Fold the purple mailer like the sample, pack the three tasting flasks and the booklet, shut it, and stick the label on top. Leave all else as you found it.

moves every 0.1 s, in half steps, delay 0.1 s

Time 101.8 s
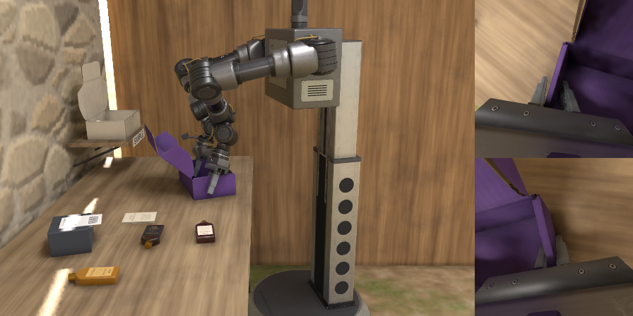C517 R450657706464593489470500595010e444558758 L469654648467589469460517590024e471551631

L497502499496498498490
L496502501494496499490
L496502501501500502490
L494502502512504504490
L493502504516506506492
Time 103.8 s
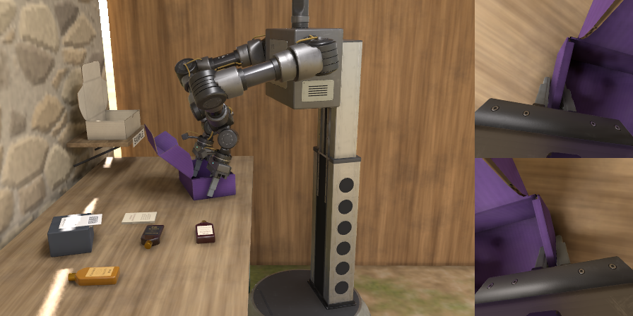C517 R450657706464593489470500595014e444558758 L469657649465593488467500595024e474556611

L489524495
hold
hold
R495468496498500508512e494478484 L489472495493498512511
R495418496498500508521e486438476 L489420495493498512521e481434539
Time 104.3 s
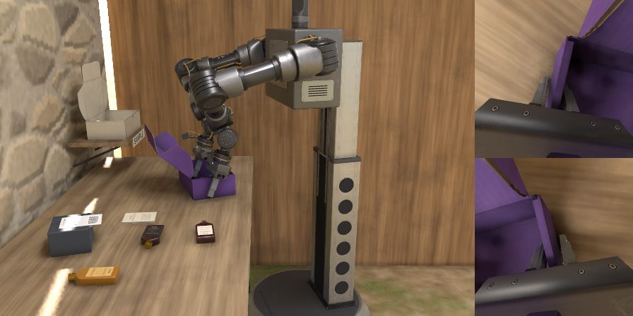C517 R450653706463592488470500595043e444557757 L469653649464592488467500595024e474555611

R492378496e483404471 L492378498e476374554
R501380504501500504504e486400483 L502372492497496507527e484360544
R501414523509500484500e493414519 L502398453501476502500e497384488
R500458546518500466509 L499434412505454497533
R491486573515498466500 L495468385508442494500
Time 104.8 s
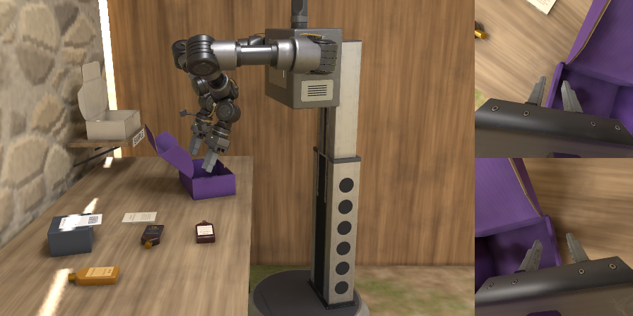C517 R450632712474597495470497595058e441536759 L468629638466592481449498586054e472527611

R484494595508496476508 L496486380508440494517
R484494609500498486500 L502500381508440494500
R487494610497498492504 L506508383508440494506e552496383
R491496588 L507514382508440494500e557502392
R492498560499498498500 L505518379508440494506e562506398
